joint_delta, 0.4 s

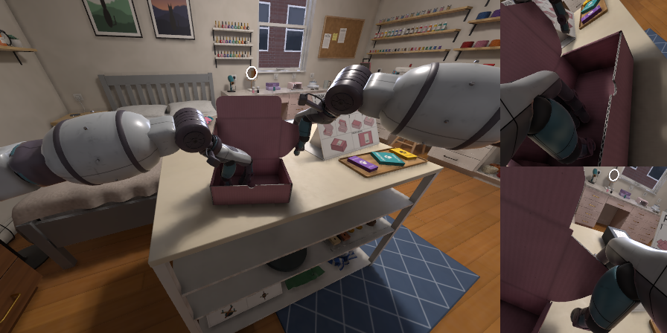R joints 139 51 -90 106 68 -64 61, 848 -153 922, 7 18 -98, 100 5 8, 40, tips 22 28 153, 30 88 154, 6 88 154. L joints 125 47 -82 115 74 -61 19, 741 54 825, 7 3 -100, -64 77 -2, 29, tips 21 -34 154, 30 -82 155, 6 -83 155. Torso joints 217. Base. Head 1 32. Camera 287 2 1182, 85 2 -53, 2 -100 0

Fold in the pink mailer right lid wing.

R494544510575492497527499t500500500m500499500 L500500500500501500500501t501500500i500500500m500500500 B500500500 E500500
